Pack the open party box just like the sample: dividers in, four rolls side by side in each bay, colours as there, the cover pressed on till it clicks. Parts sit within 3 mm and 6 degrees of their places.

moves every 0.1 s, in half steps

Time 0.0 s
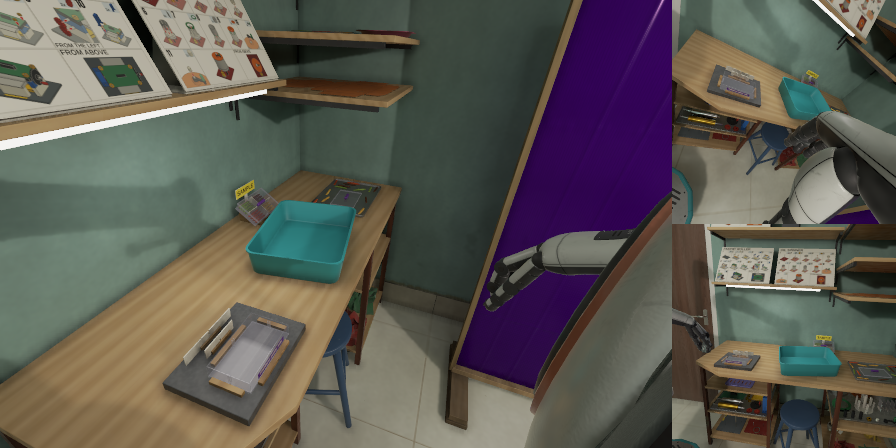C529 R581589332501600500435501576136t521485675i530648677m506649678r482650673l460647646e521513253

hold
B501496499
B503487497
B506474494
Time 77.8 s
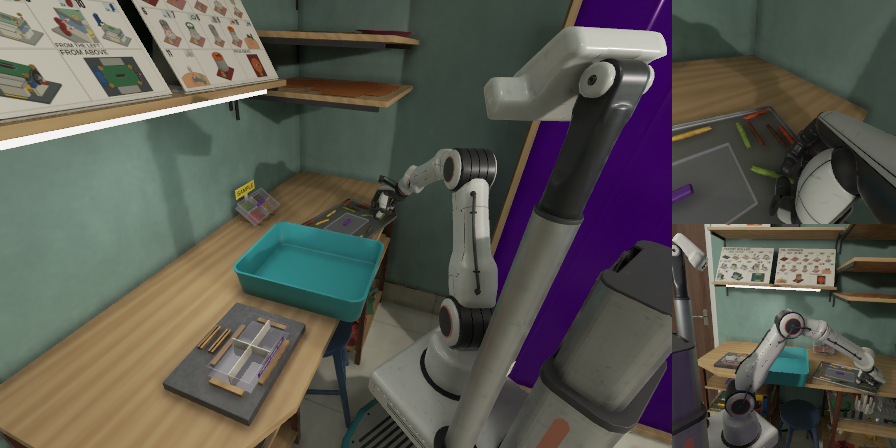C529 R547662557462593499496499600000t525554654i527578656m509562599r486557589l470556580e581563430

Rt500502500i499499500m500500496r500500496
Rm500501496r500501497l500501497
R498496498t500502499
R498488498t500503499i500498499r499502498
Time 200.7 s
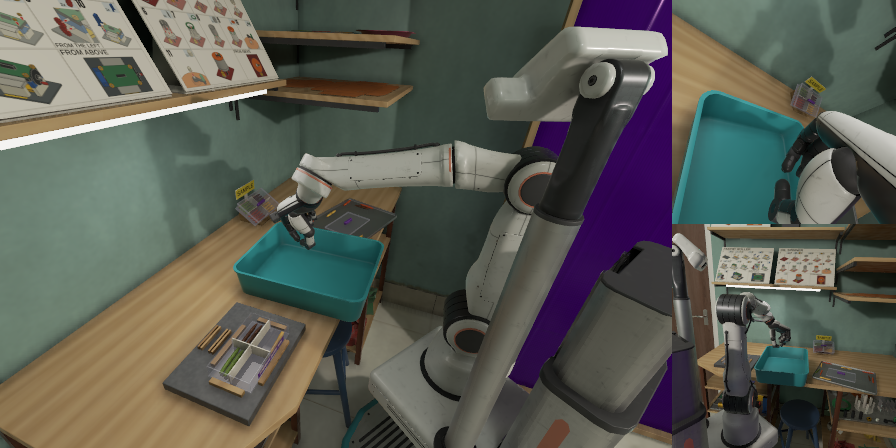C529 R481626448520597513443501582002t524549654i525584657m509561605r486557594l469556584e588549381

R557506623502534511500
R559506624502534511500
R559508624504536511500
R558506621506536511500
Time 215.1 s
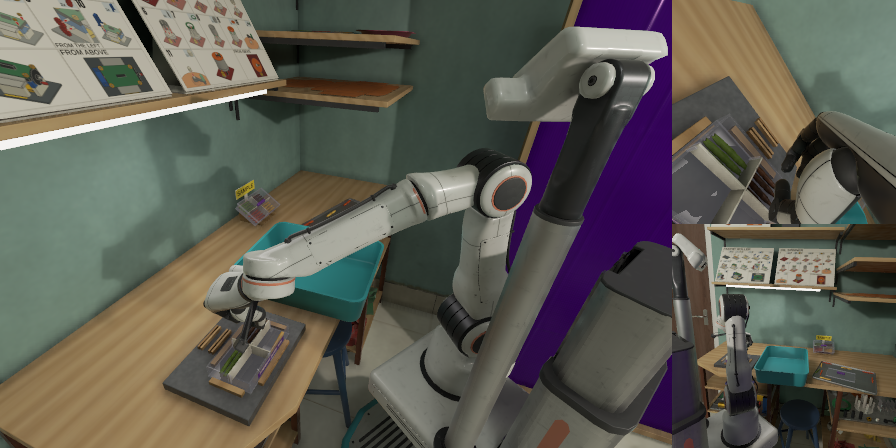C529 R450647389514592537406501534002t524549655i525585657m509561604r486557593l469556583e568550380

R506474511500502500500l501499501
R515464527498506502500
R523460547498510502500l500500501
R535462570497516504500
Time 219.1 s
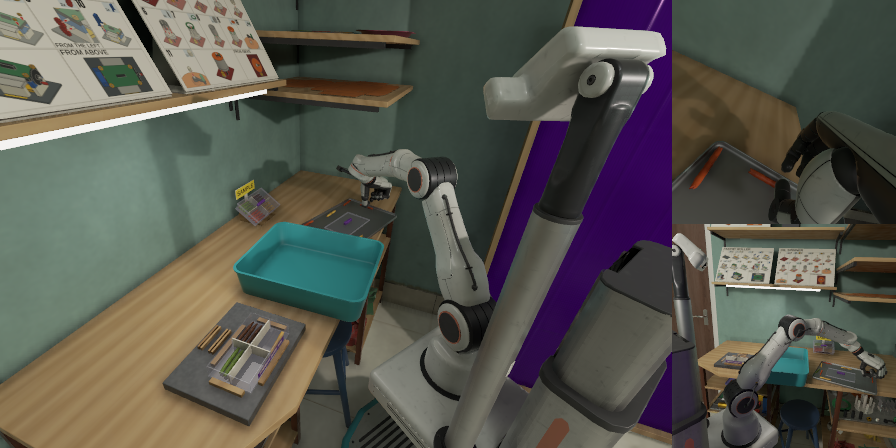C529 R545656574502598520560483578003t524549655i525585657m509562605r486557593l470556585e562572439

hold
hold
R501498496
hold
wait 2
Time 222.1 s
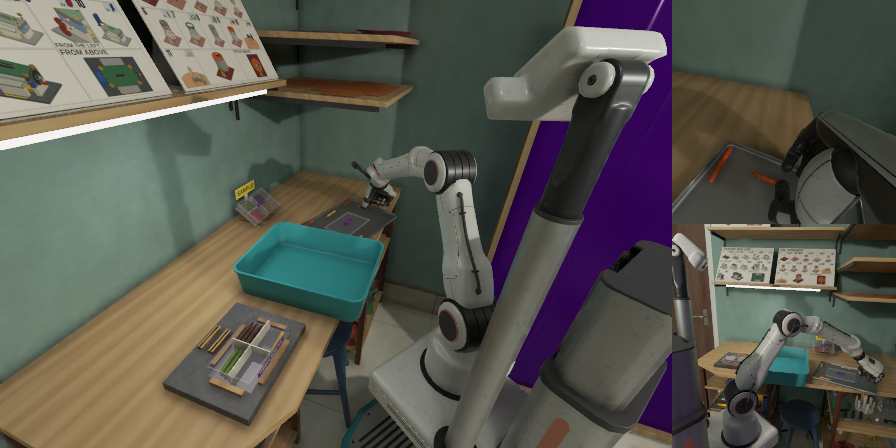C529 R542658570471593524561498579003t524549655i525584657m509562606r486557593l470556585e570565432

R500530498
R500522500502502498500
R502514498
R500510498
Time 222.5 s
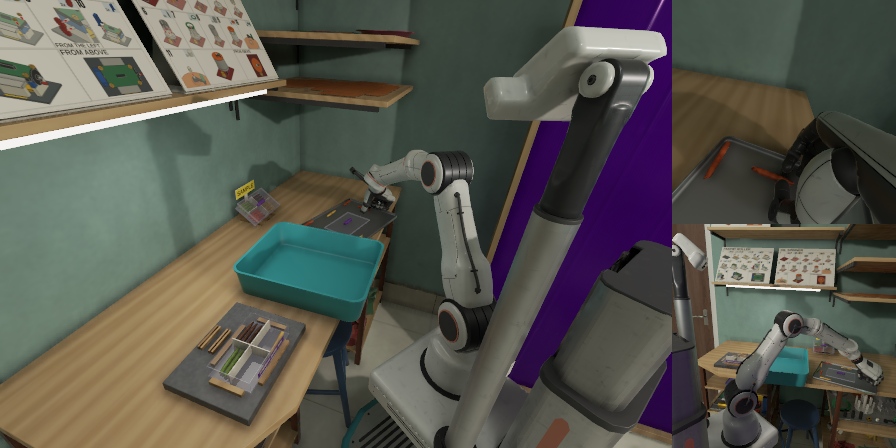C529 R542662571473593526563496578003t524549655i526584657m509562606r486557593l470556585e568566433

R500510498t500500499
hold
hold
R499502496
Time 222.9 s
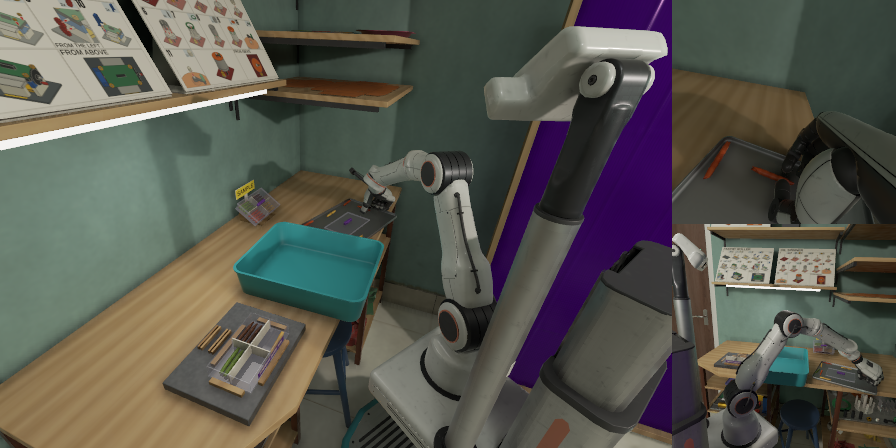C529 R542662571473593527563495578003t524549654i526584656m509562606r486557593l470556585e568566433

R497496493t500503500i500498500
R499496496t500505500i500495500
hold
Rt500504500i500495500
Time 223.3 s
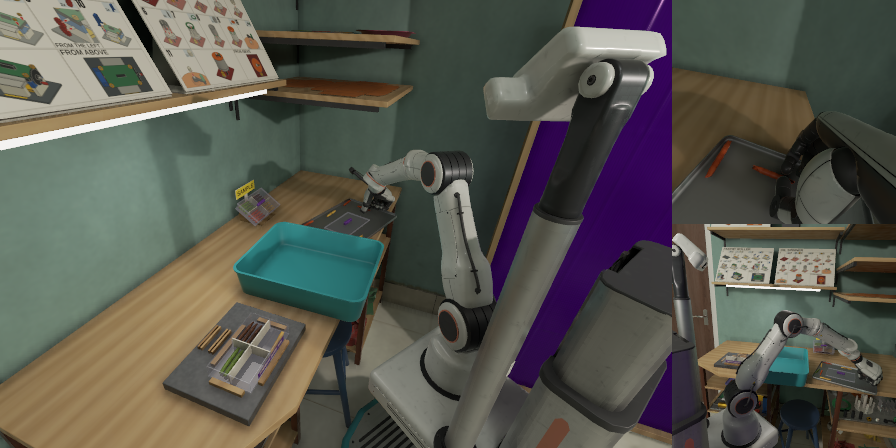C529 R542661570473593526563496578000t524554654i526580657m509562605r486557593l470556585e568566433

Rt500503500i501495500
Rt500503500i501495500
Rt500500499i500498498l500500499
R500498498t501503498i501497497m500500497r500500497l501500497
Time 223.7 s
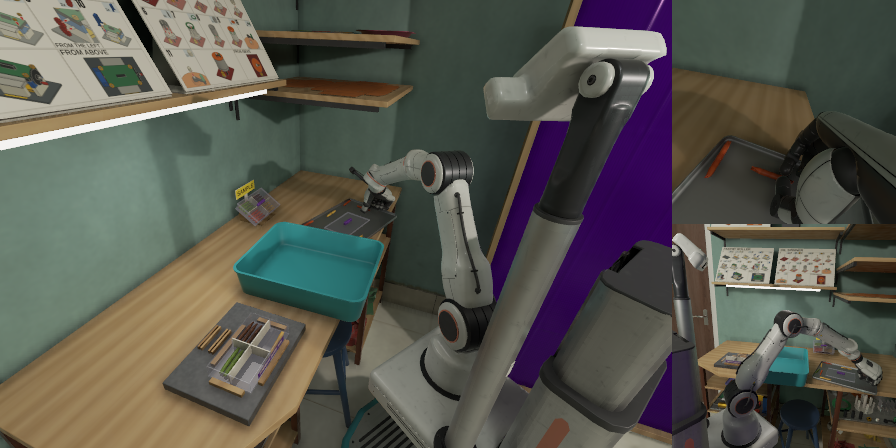C529 R542661570473593526563496578000t524554655i526578657m509562605r486557593l470556584e568566433

Rt501505496i501495496m500499495r500500496l501501496
Rr500500496l501501496
Rt501506497i501494497m500500495r500500496l501501496
Rm500500495r500500496l501501497
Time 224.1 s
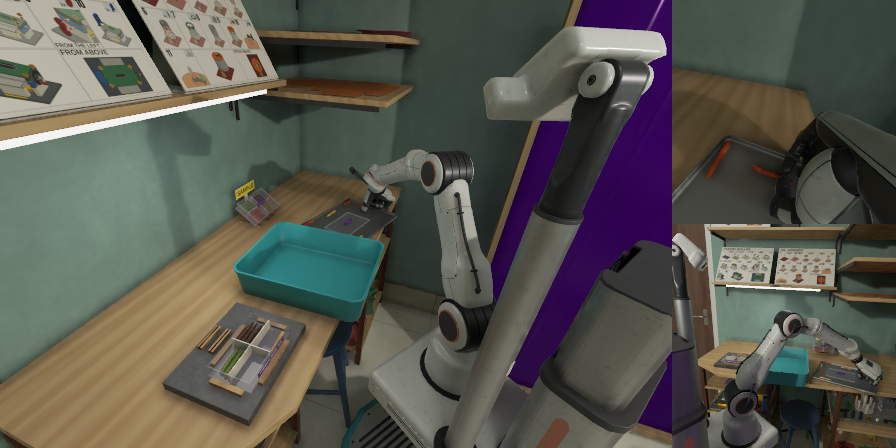C529 R542661570473593526563497578000t524553654i527578657m509562599r486557588l470557579e568566433

Rm500500496r499501496l500501497
Rm500500496r499501496l500501497
Rm500500496r500501496l500501497
R500496498m500500496r500501496l500501497
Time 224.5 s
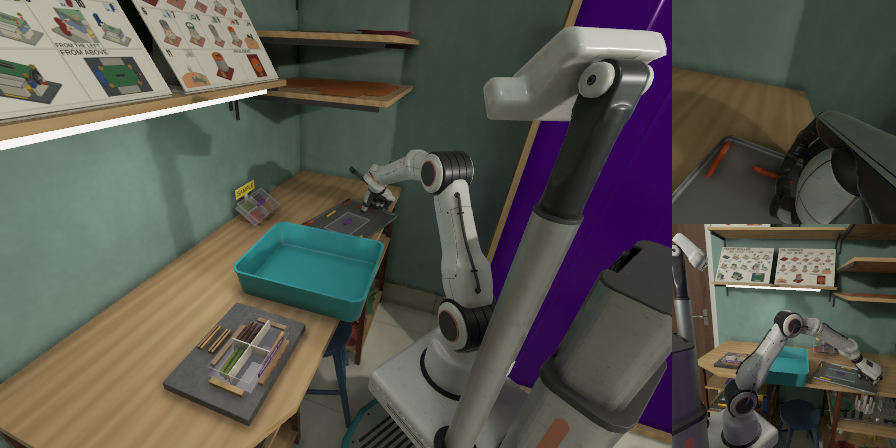C529 R542661570473593526563497578000t524553654i527578657m509562593r486558583l470558575e568566433

R501488496m500501496l500501497
R498478491r499502498
R493464482
R490454469m500502499r499502499
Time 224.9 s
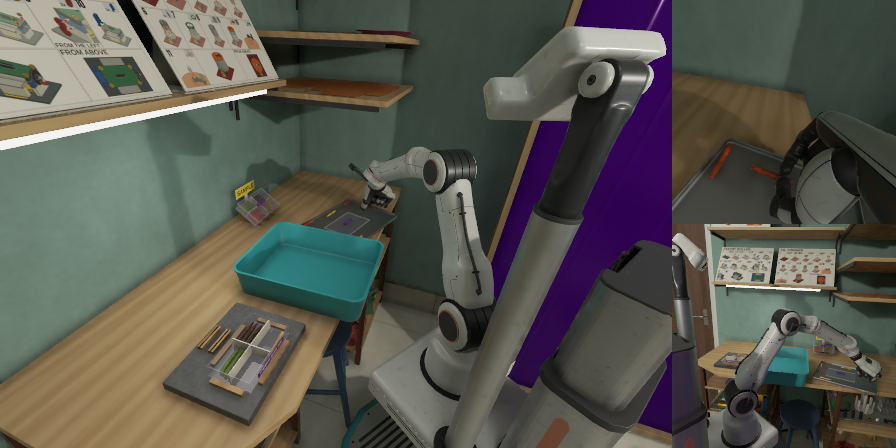C529 R541656568473593526563496578000t524553654i527578657m509563590r486560580l469559573e569564430

R482444447498494498500
R474442427495486495500
R463442407493478495500
R460450394491474492500
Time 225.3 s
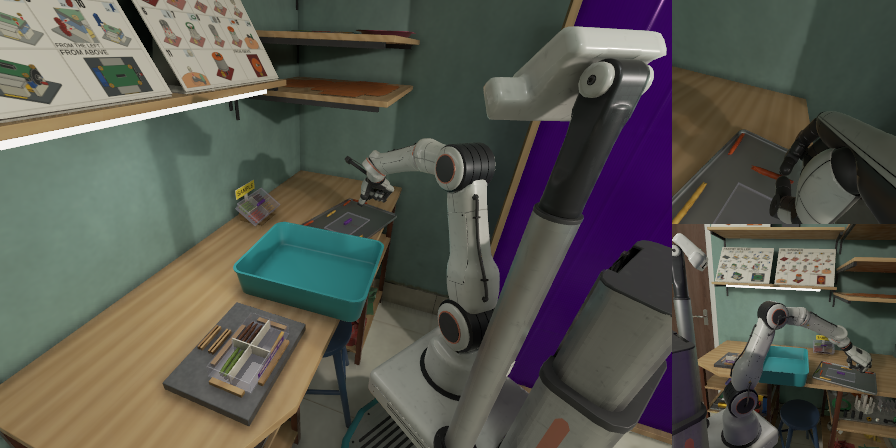C529 R535644550473594521553496584000t525553654i527578657m509564589r485561580l469559572e571556416

R455458385491472492500
R453464379491470492500
R455468379490468490500
R454468381490466488500
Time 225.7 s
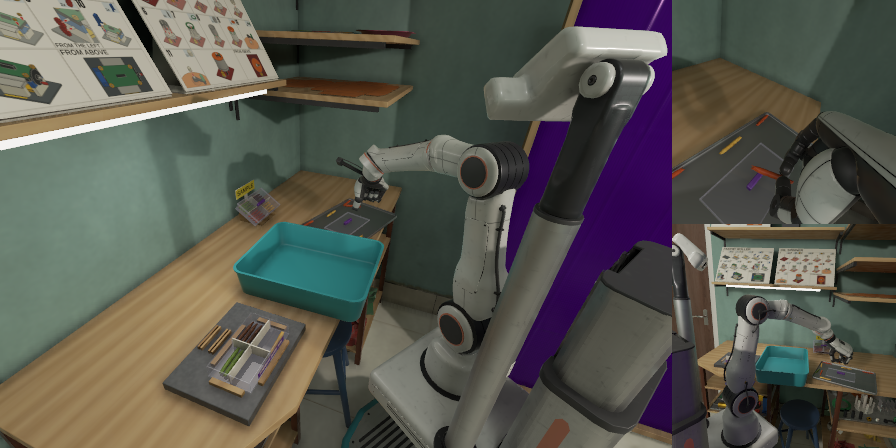C529 R525636524478597512533496594000t525553654i527578657m509564589r485561580l469559572e576550396

R452472380490466488500
R451474378490464488500
R451476376493464486500
R451480376493464486500
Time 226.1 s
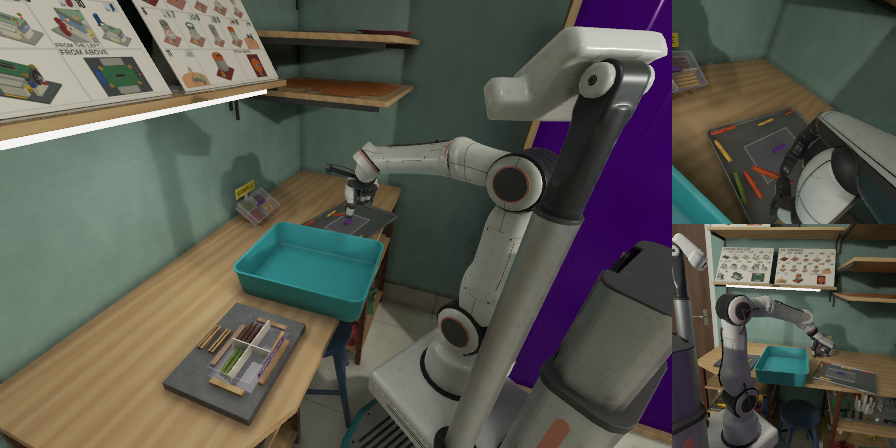C529 R514631498486599504508497600000t525553654i527578657m509564589r485561580l469559572e584549381

R452482374493462486500
R452484374494460487500
R451486376494462487500
R451490376495462485500
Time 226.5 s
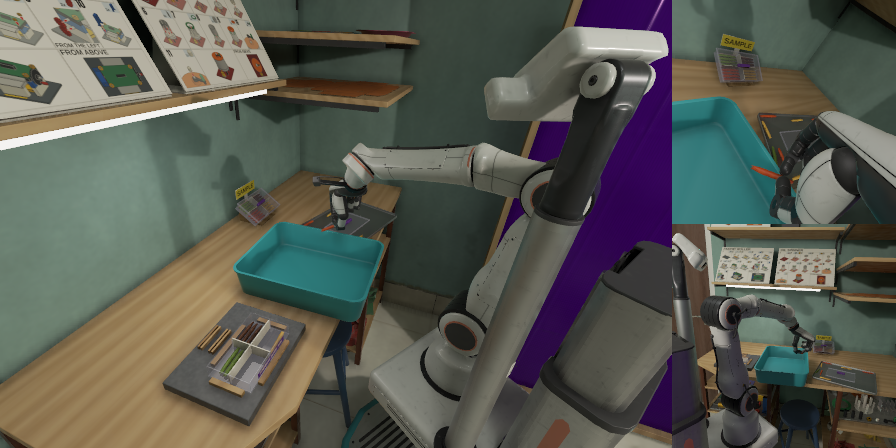C529 R504627470497600501480499598000t525553654i527578657m509564589r485561580l469559572e594550373

R450492374497462485500
R451494376499462485500
R450498372499462485500
R450500370499462485500
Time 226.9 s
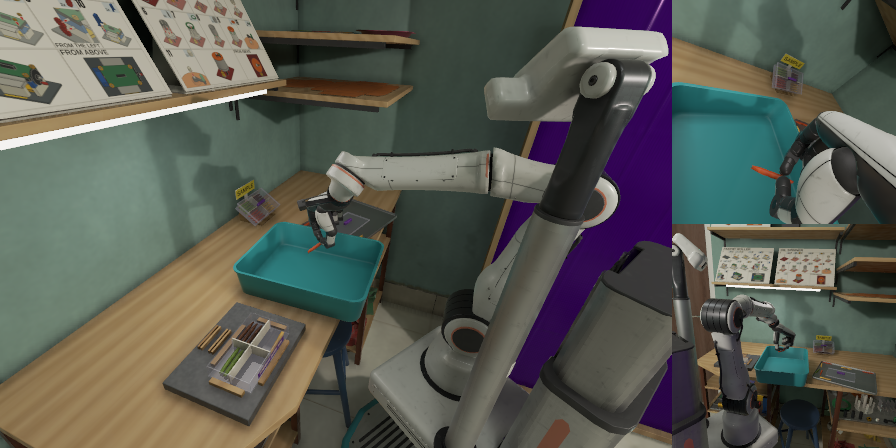C529 R494626443509600504454500589000t525553654i527578657m509564589r485561580l469559572e603552374

R452502374500462488500
R450504372500462488500
R452506372500466488500
R452508370502466488500
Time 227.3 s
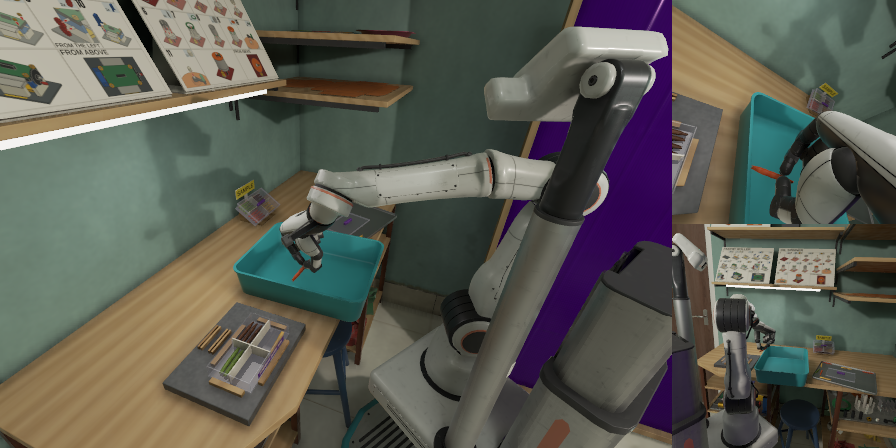C529 R483627415516598512433502574000t525553654i527578657m509564589r485561580l469559572e602551382

R454512373504466489500
R452516372504466491500
R454518373504468493500
R455518375504472493500t501507497i500495498
